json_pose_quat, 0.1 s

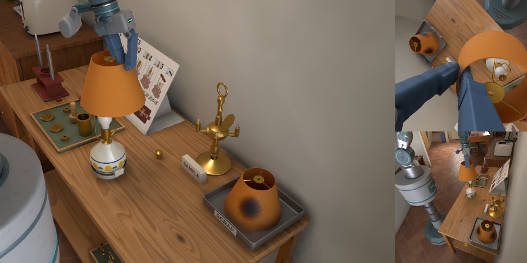R 512 61 432, 8 -31 -95, -23 92 -32, 5. Base. Camera -142 -660 948, 65 47 -59, 62 -78 7
{"arm": {"position": [0.512, 0.061, 0.432], "rotation": [0.022, -0.123, 0.979, -0.161], "gripper": 0.005}, "base": [0.000, 0.000, 0.000]}

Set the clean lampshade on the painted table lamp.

{"arm": {"position": [0.524, 0.110, 0.430], "rotation": [0.023, -0.127, 0.979, -0.157], "gripper": 0.000}}
